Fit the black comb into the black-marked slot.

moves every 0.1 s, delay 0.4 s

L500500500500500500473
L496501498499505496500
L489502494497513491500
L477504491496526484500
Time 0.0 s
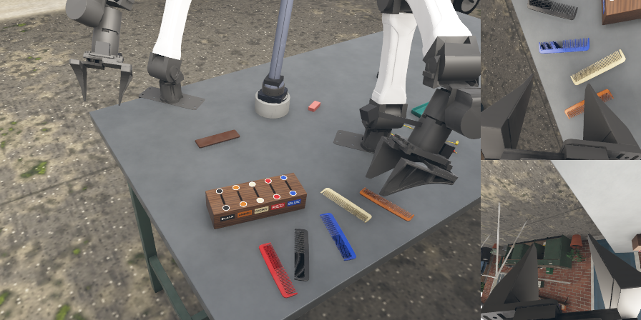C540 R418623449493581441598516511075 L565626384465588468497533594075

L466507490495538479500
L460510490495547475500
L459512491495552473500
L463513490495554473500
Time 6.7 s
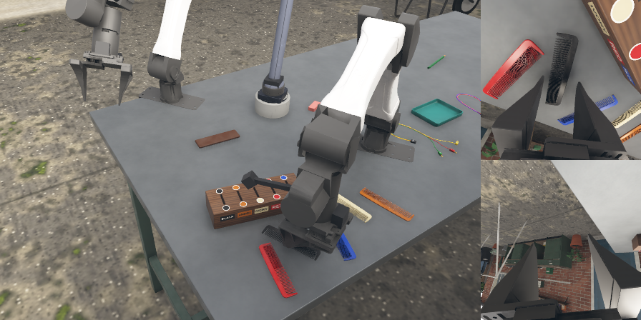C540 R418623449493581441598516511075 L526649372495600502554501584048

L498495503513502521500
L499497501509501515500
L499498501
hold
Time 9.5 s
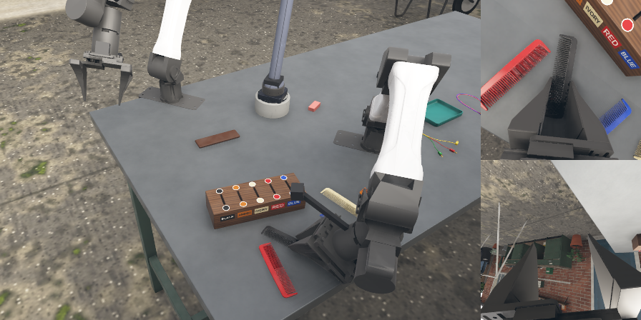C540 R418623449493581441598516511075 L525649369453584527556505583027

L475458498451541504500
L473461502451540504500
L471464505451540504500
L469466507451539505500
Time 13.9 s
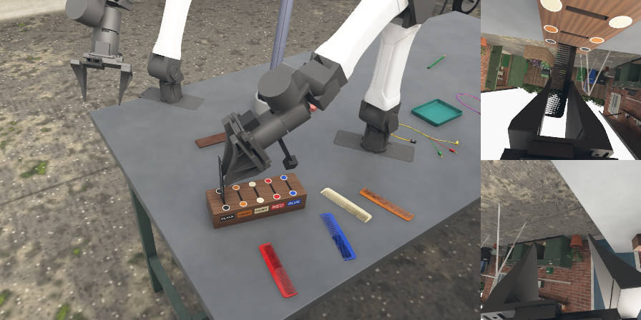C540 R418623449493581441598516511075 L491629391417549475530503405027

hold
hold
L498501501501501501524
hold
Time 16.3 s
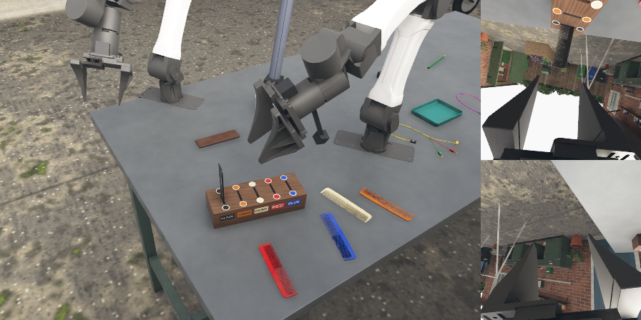C540 R418623449493581441598516511075 L506613395416548475531504405060

hold
hold
hold
hold
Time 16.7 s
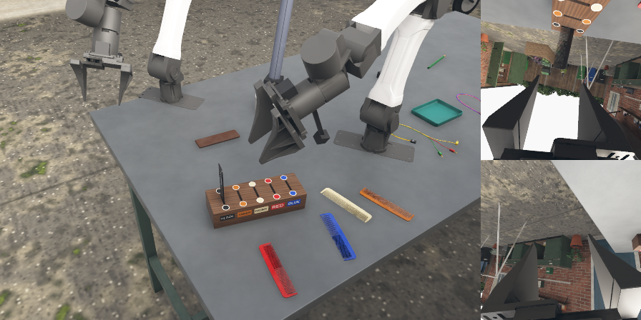C540 R418623449493581441598516511075 L506613396416548475531504405060

hold
hold
hold
hold
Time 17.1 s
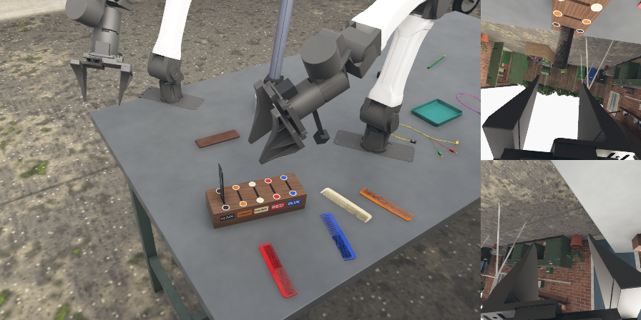C540 R418623449493581441598516511075 L506613396416548475531504405060

done
